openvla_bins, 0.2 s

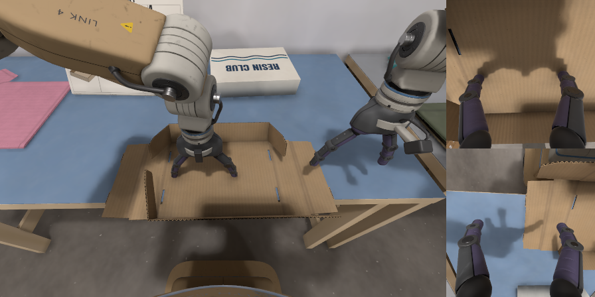R 271 26 416, 0 67 74, -100 1 -1, 126, tips 0 -75 146, 0 74 146. L -47 62 484, 0 61 79, 100 -1 1, 126, tips 0 75 146, 0 -75 146. Base. Head 0 52. Camera 1234, 0 -61 -79

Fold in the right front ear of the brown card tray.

130 140 116 121 128 128 255 128 128 128 128 128 128 128 128 129 128 128 128 239 128 128 128 128 128 128 128 128 128 128 128
